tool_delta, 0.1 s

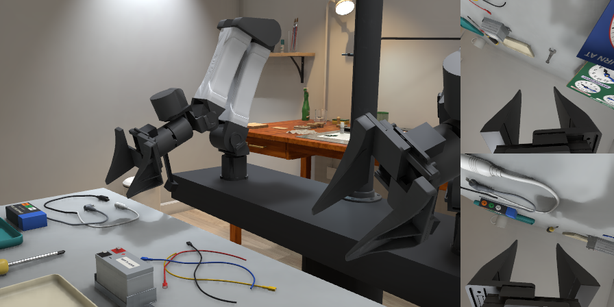R -231 254 995, -69 38 -61, 71 21 -67, 75. L 117 177 506, -89 39 -24, 43 54 -72, 63. Camera 334, 0 18 98, 100 0 0

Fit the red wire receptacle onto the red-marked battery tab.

L514474515485503498492
